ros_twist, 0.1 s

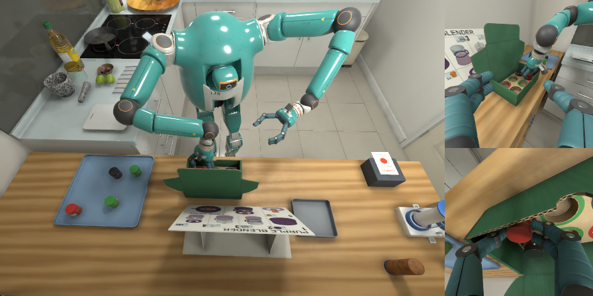R 447 -194 50, 19 -30 -93, 65 75 -11, 36, tips 0 -27 145, 12 26 146, -12 25 146. L 429 95 218, 30 -93 -21, -95 -30 1, 84, tips 0 51 145, 12 -50 146, -12 -50 147. Base. Camera 872 -180 882, -52 12 -85, 24 97 -1

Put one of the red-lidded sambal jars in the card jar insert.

right_twist: {linear: {x: 0.000, y: 0.000, z: 0.000}, angular: {x: 0.00, y: 0.00, z: 0.00}}
right_gripper: {position: 0.043}
right_thumb: {thumb_x: 0.000, thumb_y: -0.034, thumb_z: 0.003}
right_index: {index_x: 0.000, index_y: 0.022, index_z: 0.006}
right_middle: {middle_x: 0.000, middle_y: 0.022, middle_z: 0.006}
left_twist: {linear: {x: 0.000, y: 0.000, z: 0.000}, angular: {x: 0.00, y: 0.00, z: 0.00}}
left_gripper: {position: 0.084}
left_thumb: {thumb_x: 0.000, thumb_y: 0.000, thumb_z: 0.000}
left_index: {index_x: 0.000, index_y: 0.000, index_z: 0.000}
left_middle: {middle_x: 0.000, middle_y: 0.000, middle_z: 0.000}
cmd_vel: {linear: {x: 0.000, y: 0.000}, angular: {z: 0.00}}
